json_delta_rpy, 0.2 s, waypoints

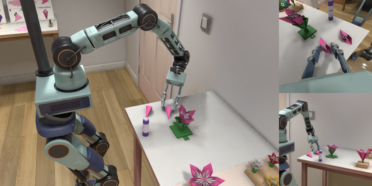R 480 -84 26, -49 -60 -63, -81 57 9, 46. Base. Camera 38 -887 725, 27 78 -57, 95 -32 1

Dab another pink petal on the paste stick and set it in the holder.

{"arm": {"position": {"x": -0.7, "y": 0.3, "z": -0.7}, "grip": 0.25}, "base": {"forward": 0.4, "left": 0.3, "turn_left": 0.0}}
